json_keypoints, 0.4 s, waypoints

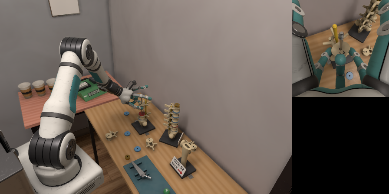R 664 214 199, 63 -48 -61, -75 -17 -64, 93, tips 0 -113 134, 103 -33 136, 18 24 155, 12 -17 93, -28 -9 155. Base. Camera -75 -541 963, 60 57 -56, 70 -72 1
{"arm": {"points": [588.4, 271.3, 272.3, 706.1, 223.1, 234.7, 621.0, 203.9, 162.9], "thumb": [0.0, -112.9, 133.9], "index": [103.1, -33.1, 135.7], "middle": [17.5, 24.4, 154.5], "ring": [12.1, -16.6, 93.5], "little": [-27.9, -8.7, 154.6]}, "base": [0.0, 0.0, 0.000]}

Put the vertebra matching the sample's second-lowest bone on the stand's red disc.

{"arm": {"points": [588.5, 270.6, 226.8, 700.6, 221.3, 184.3, 626.9, 204.7, 122.1], "index": [102.4, -33.4, 136.3], "middle": [8.6, 16.2, 151.2], "ring": [12.1, -16.6, 93.2], "little": [-17.4, -3.0, 151.1]}, "base": [0.0, 0.1, 0.000]}
